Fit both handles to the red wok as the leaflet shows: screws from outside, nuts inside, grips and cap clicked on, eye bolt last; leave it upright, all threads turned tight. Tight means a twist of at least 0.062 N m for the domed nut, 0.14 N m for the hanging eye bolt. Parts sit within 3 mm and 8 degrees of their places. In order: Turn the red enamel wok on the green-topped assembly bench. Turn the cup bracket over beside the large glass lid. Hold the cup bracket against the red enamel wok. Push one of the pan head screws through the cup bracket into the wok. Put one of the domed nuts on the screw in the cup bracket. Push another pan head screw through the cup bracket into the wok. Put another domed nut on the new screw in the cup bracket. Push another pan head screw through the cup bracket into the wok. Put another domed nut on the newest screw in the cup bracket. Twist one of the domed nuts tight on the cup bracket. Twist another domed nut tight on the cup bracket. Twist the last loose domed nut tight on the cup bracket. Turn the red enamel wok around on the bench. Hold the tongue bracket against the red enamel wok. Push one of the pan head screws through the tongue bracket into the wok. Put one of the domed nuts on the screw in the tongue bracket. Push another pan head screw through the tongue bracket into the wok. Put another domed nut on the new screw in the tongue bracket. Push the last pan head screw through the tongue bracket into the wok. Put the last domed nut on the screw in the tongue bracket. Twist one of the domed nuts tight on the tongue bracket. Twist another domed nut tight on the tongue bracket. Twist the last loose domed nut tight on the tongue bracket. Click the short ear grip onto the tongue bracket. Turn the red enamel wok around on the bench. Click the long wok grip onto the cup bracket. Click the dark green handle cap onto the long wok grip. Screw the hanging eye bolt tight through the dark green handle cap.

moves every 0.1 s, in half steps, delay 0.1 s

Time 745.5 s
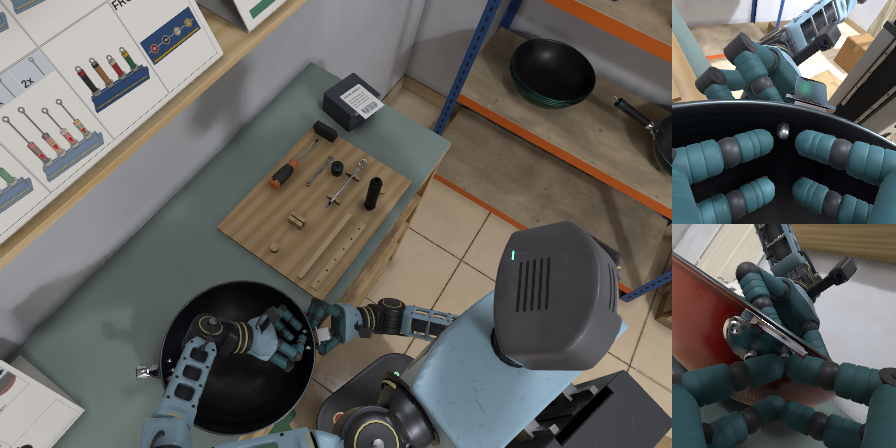C561 R503754325407471478498443582000t519493609i519508609m481505609r481493616e624746318 L503755320583553515532475409012t519514609i519486610m481486609r481514609e458681249

Lt500496500i500505499m500505500r500496500
L504500500502500500500t500495500i500506499r500495500
Lm500505500
Lt500495500i500505500m500505500r500495500
L502498500t500495500i500505500m500505500r500495500
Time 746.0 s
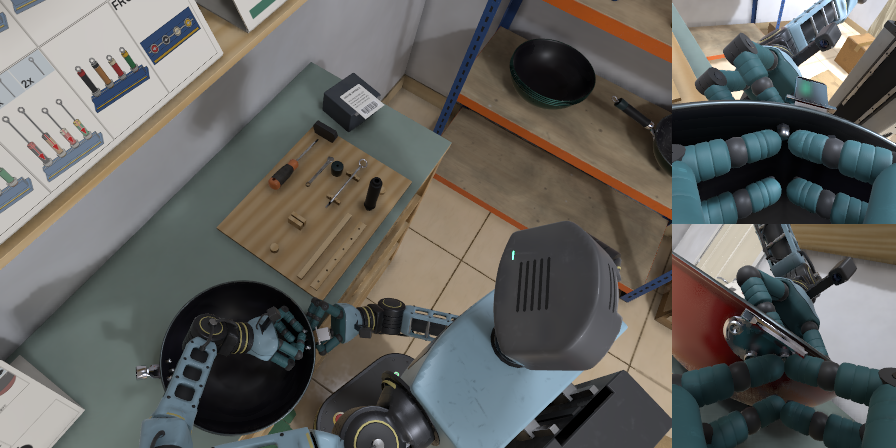C561 R503754325407471478498443582000t519493609i519508609m481505609r481493616e624746318 L503755320583553515532476409003t519510609i519491609m481491609r481509609e458681249

L502498502506504502500t500495500r500495500
L502498506533516513500t500499499i500503498m500502498r500498498
L501500512566530523500t500498497i500504495m500503496r500497496
L501498516594540534500t500496497i500507495m500506496r500494496
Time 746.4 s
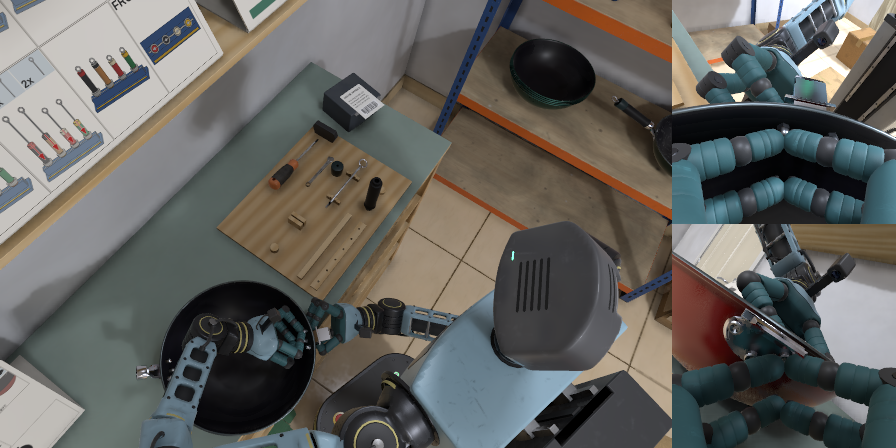C561 R503754325407471478498443582000t519493609i519508609m481505609r481493616e624746318 L503755320582555516529485406000t519507610i519493610m481493609r481507609e459681249

L499496518605544537500t500495497m500507496r500494496
L499492516609546539500i500508496m500507496r500494496
L501490516603544538500
L501492512576532528500t500494496i500509495m500507495r500493495
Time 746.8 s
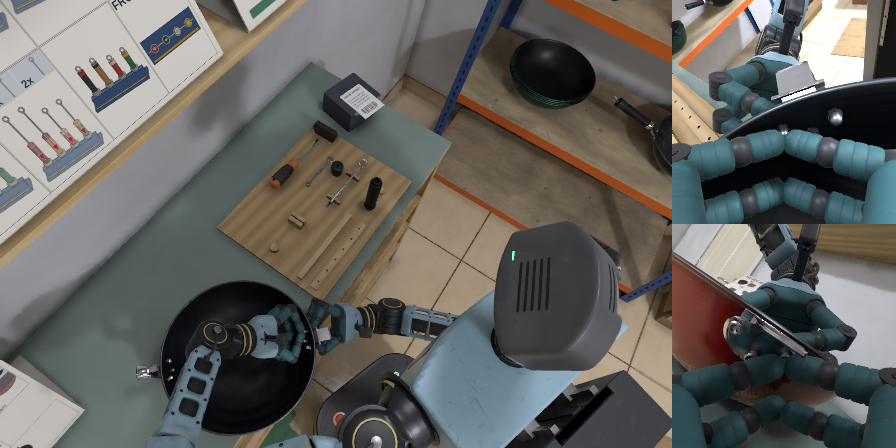C561 R503754325407471478498443582000t519493609i519508609m481505609r481493616e624746318 L502754323576557530503543410000t519507609i519493609m481495609r481506608e460683243

hold
L504498502t500494495i500510492m500508494r500492494
L504500500504502502500
Lt500493495i500512491m500510493r500491493
